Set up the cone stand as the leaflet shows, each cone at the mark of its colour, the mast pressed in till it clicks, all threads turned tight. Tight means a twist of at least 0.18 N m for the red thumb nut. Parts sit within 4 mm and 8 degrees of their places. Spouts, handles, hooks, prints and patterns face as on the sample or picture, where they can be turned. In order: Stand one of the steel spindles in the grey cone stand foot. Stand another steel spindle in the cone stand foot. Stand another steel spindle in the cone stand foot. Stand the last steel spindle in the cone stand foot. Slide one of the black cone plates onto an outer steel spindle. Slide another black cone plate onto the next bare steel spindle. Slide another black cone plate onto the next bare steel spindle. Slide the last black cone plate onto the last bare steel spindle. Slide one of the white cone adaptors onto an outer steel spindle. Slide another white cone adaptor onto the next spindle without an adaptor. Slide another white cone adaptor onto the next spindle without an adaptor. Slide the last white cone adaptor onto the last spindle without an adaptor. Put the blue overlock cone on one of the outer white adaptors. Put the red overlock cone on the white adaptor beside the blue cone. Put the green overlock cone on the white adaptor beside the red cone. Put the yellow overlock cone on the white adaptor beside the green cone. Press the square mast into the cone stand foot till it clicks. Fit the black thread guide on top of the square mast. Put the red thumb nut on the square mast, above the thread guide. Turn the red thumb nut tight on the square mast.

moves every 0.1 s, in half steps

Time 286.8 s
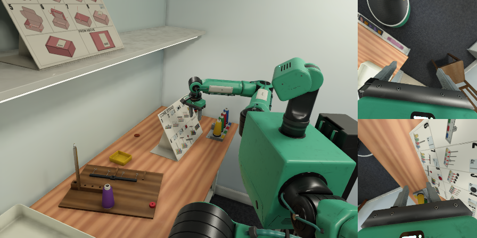C526 R535659589512598515421500562048e624607583 L512616299500600500508500400110e602567276

R410486434495488504500e406514530
R409486432497488503497e403516527
R409486432497486503500e399514522
R411486431496486501500
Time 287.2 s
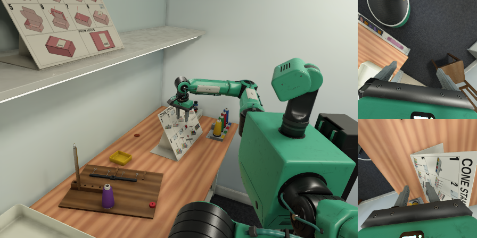C526 R516656575509599514416500554045e604610589 L512615299500600500508500400110e602568276

R411484431494486502500
R411484431496486501500
R409484432497488503500
R411486431497488503497
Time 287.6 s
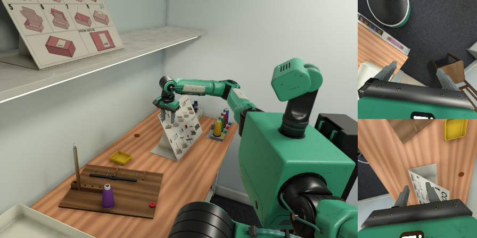C526 R499653562507599512412501547045e581612590 L512615299500600500508500400110e602568276

R411486431497486503500
R409486432497486503500
R409486432495486504500
R412486433494486502500e395502468
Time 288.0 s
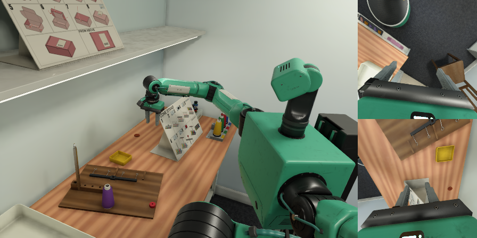C526 R479650547504599510407500538042e557614585 L512615299500600500508500400110e602568276

R412484433496486501500e397496461
R411484431497486503497
R411486431497488503500
R409484432496488501500
